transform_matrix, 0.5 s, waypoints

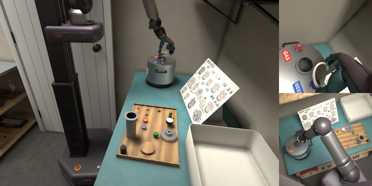R 573 137 1041, 0 0 -100, 93 36 0, 75, tips 15 1 124, 24 91 125, 6 91 125, -10 43 56, -22 42 51. Base. Camera 285 -992 1394, 9 85 -51, 100 -8 4
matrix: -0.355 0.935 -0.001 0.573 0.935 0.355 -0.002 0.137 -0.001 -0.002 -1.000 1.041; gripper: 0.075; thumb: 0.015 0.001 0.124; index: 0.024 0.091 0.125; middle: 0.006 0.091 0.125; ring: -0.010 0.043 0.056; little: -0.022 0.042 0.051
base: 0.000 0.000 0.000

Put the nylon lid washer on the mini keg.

matrix: -0.430 0.903 0.000 0.568 0.903 0.430 0.005 0.205 0.005 0.003 -1.000 1.006; gripper: 0.061; thumb: 0.015 0.013 0.125; index: 0.023 0.086 0.126; middle: 0.006 0.085 0.125; ring: -0.011 0.043 0.055
